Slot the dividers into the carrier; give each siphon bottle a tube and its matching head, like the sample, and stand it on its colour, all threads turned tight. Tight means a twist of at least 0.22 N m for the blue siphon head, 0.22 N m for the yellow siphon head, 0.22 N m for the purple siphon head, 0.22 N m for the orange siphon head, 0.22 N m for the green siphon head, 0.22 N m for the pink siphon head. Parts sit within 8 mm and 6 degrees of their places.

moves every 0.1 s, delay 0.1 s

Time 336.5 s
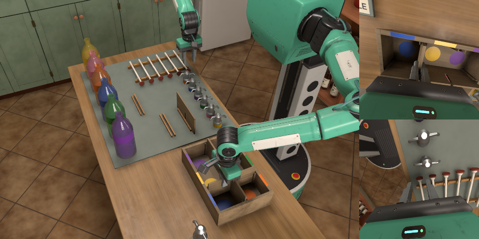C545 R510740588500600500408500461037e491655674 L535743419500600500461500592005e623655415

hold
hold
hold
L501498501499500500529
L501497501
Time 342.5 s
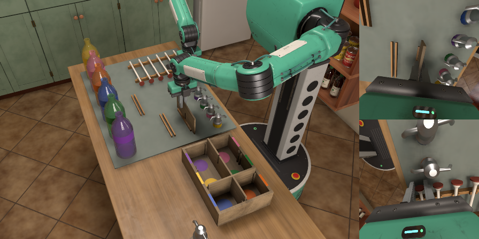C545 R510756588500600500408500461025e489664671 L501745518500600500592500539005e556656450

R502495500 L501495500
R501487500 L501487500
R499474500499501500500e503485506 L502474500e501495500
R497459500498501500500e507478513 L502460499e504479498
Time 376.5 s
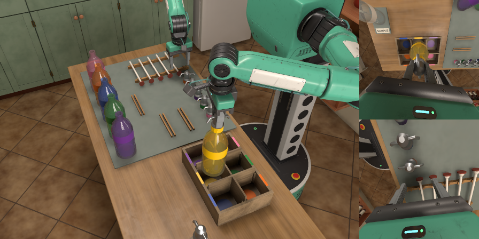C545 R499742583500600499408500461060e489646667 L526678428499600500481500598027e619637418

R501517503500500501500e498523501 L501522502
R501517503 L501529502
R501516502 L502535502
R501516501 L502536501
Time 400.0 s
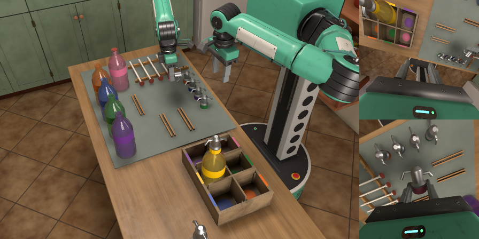C545 R490726543506600492515491401037e480660639 L534678484499600500452499588050e604633423

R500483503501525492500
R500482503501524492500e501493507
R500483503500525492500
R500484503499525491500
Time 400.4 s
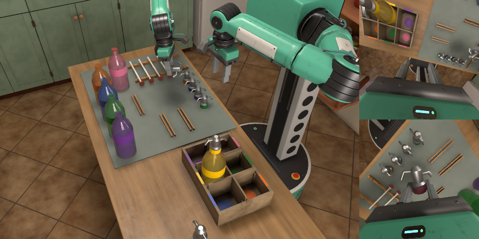C545 R490719544515598489477493403037e481658642 L534679484499600500452499588050e604633423

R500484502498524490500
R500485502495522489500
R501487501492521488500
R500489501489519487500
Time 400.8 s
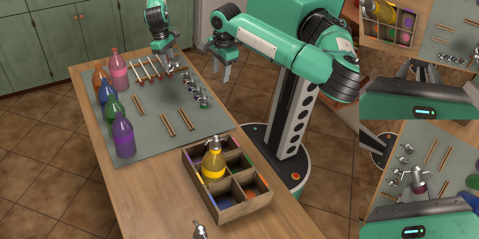C545 R490713544524594478444495417037e482658649 L534678484499600500452499588050e604633423

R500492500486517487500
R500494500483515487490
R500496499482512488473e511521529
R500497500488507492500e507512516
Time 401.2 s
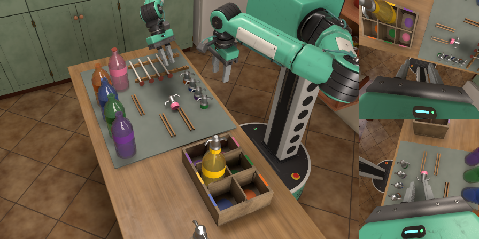C545 R489710544533581452425492435013e485665661 L534678484499600500452499588050e604633423

hold
hold
R502506496503502501540
R503514492507504503540
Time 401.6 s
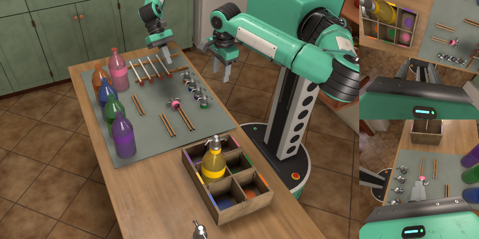C545 R489709544535576445422491438000e487668666 L534678484499600500452499588050e604633423

R505525486512506505540
R506534481516507507520
R507539478519509508500
R507540478520510509500
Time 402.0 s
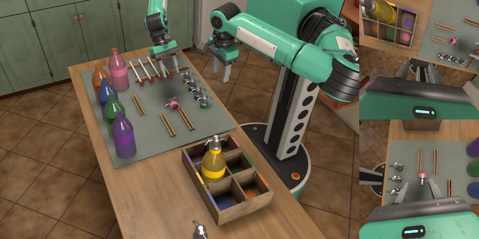C545 R491720538526586455418496444052e484666656 L534678484499600500452500588050e604633423

R507539479519510508500e491492443
R507536481518509508500e495496442
R505526487513506506500e498499456
R504516492508504504500e500501470 Le498499500
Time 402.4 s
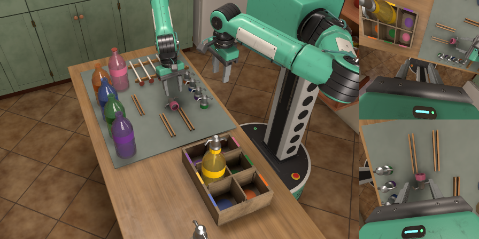C545 R494738528510598482410501456052e480664632 L534678484499600500452499588050e604633423

R502509498505503502500
R502502499
hold
hold
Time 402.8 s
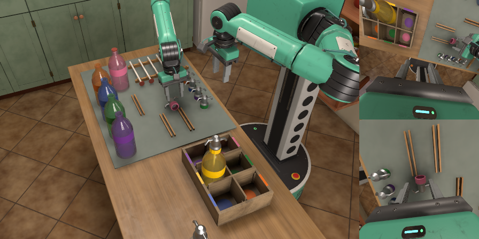C545 R494742526507599487409501459052e480664623 L534679484499600500452499588050e604633423

hold
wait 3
R499502502500501501500
R499507503500502501500
R498514505500503500500
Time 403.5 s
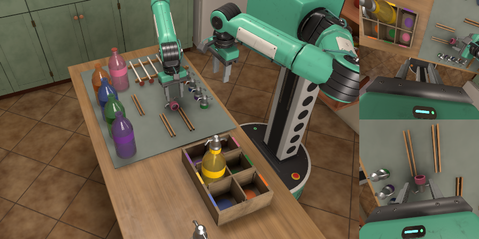C545 R494743527506599487408500460052e480664624 L534678484499600500452499588050e604633423

R497519505500504500500
R498520503
R500518501500501501500
R501514500
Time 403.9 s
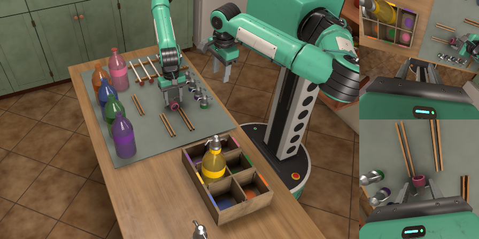C545 R493749528505599487407500464052e480668624 L534678484499600500452499588050e604633423

R501508500
R501503500
hold
hold
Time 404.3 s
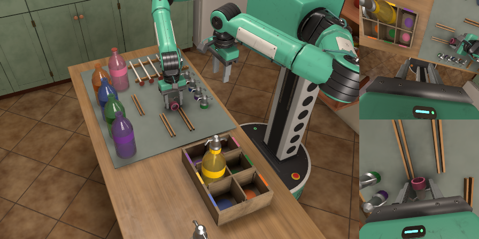C545 R493754527505599487407500464052e480670623 L534678484499600500452499588050e604633423

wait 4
R501501501
R501503501
R502504501
R501504501
R501505500
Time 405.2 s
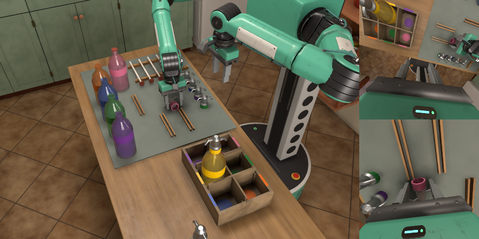C545 R493755527505599487407500464052e480671623 L534678484499600500452499588050e604633423

R501505500
R501503500
hold
R501499501
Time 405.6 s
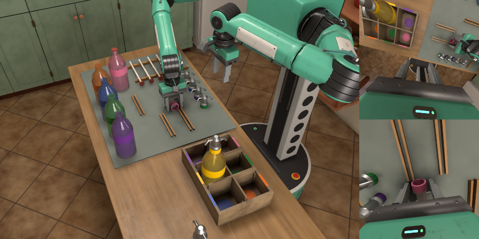C545 R493757527505599487407500464052e481672622 L534678484499600500452499588050e604633423

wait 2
R501499501500500500460
R501499501500500500460
R500499501500500500460
R500499501500500500490
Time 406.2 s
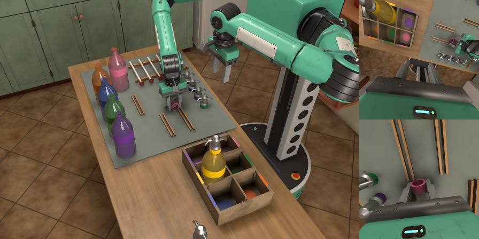C545 R493757527505599487407500464037e481672622 L534678484499600500452499588050e604633423

R500497501500500500490
R501494501500500500490
R500488502
R500481503
R500476503
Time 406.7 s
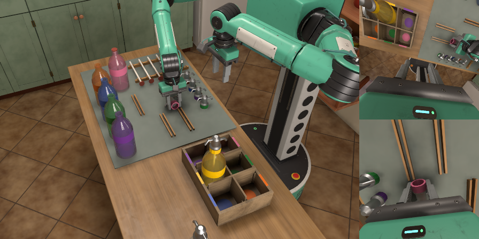C545 R493755527505599487407500464037e480671623 L534678484499600500452499588050e604633423

R500475504
R499477503
R500484502
R501491501
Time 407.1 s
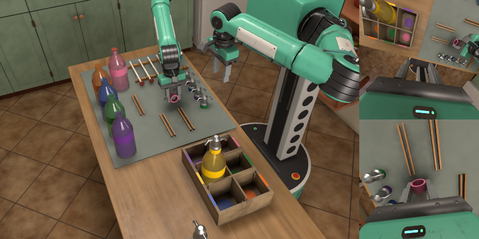C545 R493746528505599487407500464037e480666625 L534678484499600500452499588050e604633423

hold
hold
hold
R500498502501505500500
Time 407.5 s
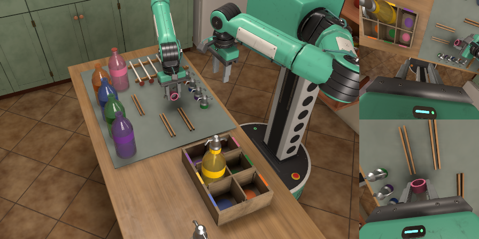C545 R493744528505599487407500464037e480665625 L534678484499600500452499588050e604633423

R500497503501512499500e500497498
R499495504502521498500
R499494504502528498500
R499493505502531498500
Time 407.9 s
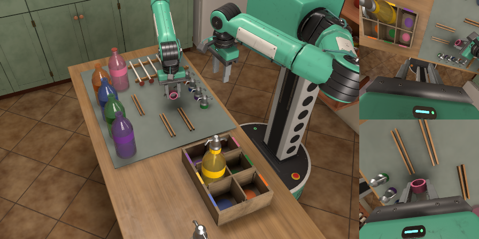C545 R492743529504599488402502480037e480664625 L534678484499600500452499588050e604633423

R499493505503532498500
R499493505503532498500
R499494505503532498500e500496498
R499494505503533498500e500496498
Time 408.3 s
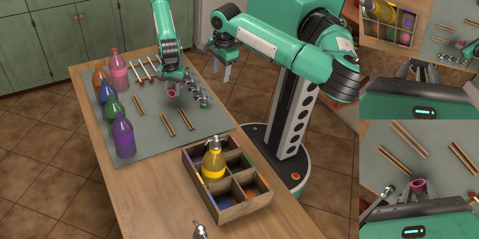C545 R492740531503600491406505532037e480663626 L534678484499600500452499588050e604633423

R499493505503533497500e499495500
R500493505502533497500
R500493505503532498500
R500493505503532498500
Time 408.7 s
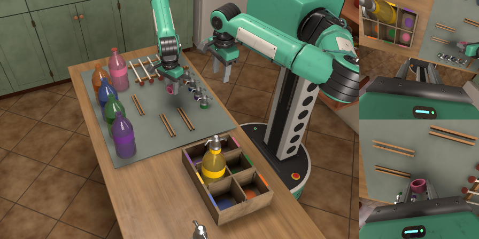C545 R491738533503600493432507573037e480660627 L534678484499600500452499588050e604633423

R499493505503533497500
R499493505503533497500
R500493505503532498500
R500493504502532498500e500496502
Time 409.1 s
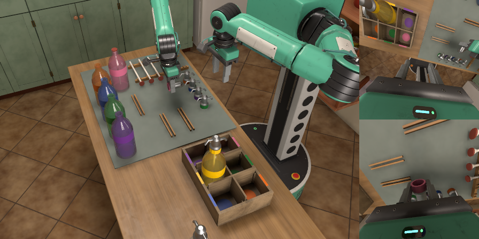C545 R490735534505600496474505596037e480660627 L534678484499600500452499588050e604633423

R500493505502532497500e500496504
R500493505500531494500e500501509
R501493504497528491500e500506516
R501493503493524487500e500510522
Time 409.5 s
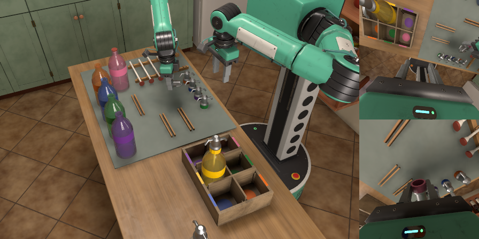C545 R490733536510599494520504598037e480658630 L534678484499600500452499588050e604633423

R502493503490519485500 L500499503
R502492502487515485500 L495500508500502500500
R502491501485512485500 L489500515500505500500
R501492501485510485500 L480503526500509500500
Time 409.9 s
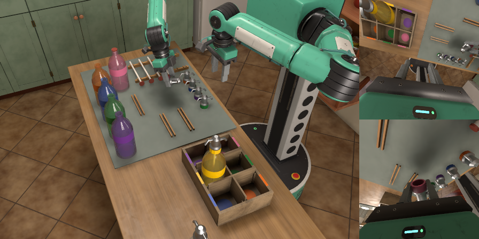C545 R491730536524594478544509589037e481663641 L533678485499600500453499588050e603633423

R501492502485510485500 L472505535500512500500
R501492502485510484500 L467506540499514500500
R501491501485510485500 L467506540499514501500e453496527
R501490501484510485500 L467505540500515501500e456497529
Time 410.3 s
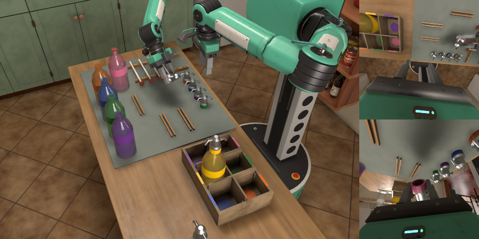C545 R491727536541577451562516577037e484672654 L520681500500600500471500596050e586632431

R502490501484509485500 L468505539500515501500
R501490501485509485500 L468506540500514500500
R500490500485510485500 L467506540500514500500
R500490501485510485500 L468506538501514501500
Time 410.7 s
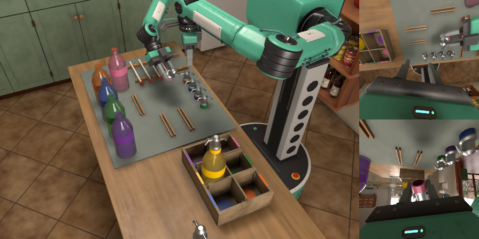C545 R490723537547554430576516563037e489682664 L506684517500600500492500600050e568631444

R500490501485510485500 L470508537501513501500
R500489501485510485500 L475512533500509501500
R500489501484509485500 L479517530500506501500
R499489502484509485500 L483520524
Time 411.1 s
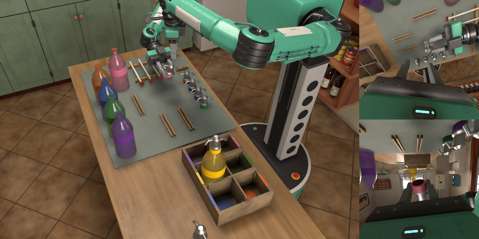C545 R490718537544526414587510548037e496693672 L493689533500600500509500600050e553634459

R498489502486509486500 L487520519500501501500
R499491501489508489500 L491516513
R500494501492505492500 L495510509
L499505504
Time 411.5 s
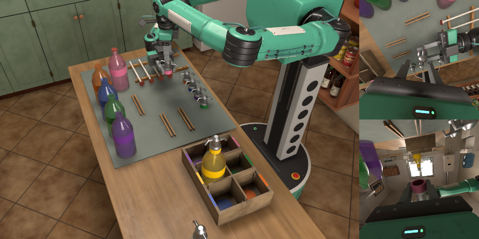C545 R488715538537503407593502537037e503704676 L487696540499600500511500599050e547639467

R501498499
hold
hold
R502499500500501500500 L502499500
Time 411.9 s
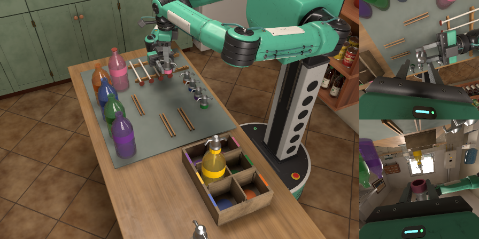C545 R488715538535499406594500535037e504706676 L487697541499600500511500599050e546639469

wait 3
L502499499
hold
hold
L502499500
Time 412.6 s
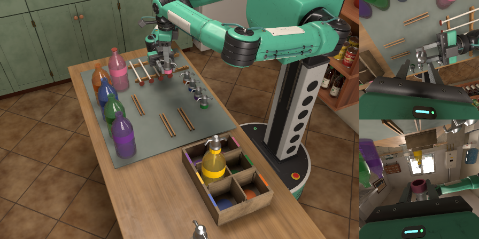C545 R488715538534499406594499534037e505706677 L487697541499600500511500599050e546639468

L502500501500499500500
L501503501500498500500
L501508502500495500500
L501514504500492500500
L501517505500492500500
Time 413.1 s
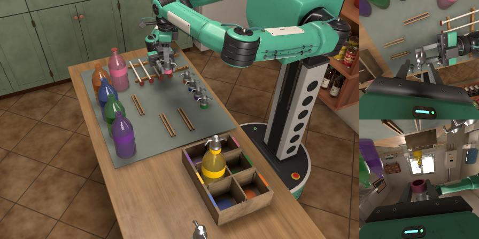C545 R488715538534499406594499534037e505706677 L487699542499600500507500600050e545640469

L501518503500494500500
L501517501
L501516500e498508501
L502513499e498505502
